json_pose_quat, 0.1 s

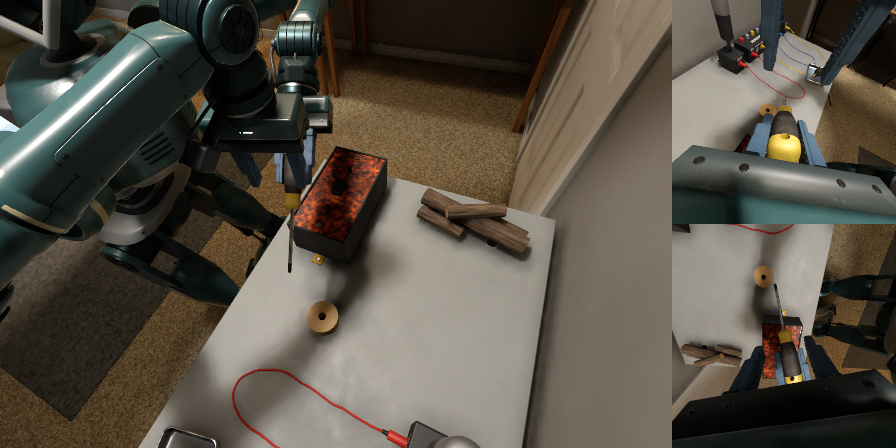R 403 -138 300, -1 6 -100, -100 -10 1, 55. L 398 -87 244, 8 -81 -58, -99 -10 1, 32. Base. Camera 587 -409 628, -22 52 -82, 97 23 -11
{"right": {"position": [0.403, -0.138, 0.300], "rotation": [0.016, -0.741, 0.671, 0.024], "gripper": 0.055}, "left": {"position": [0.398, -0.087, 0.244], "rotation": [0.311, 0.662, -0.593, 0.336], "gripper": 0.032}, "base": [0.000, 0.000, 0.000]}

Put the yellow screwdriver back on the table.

{"right": {"position": [0.402, -0.136, 0.294], "rotation": [0.016, -0.741, 0.671, 0.022]}, "left": {"rotation": [0.310, 0.664, -0.592, 0.336], "gripper": 0.000}}
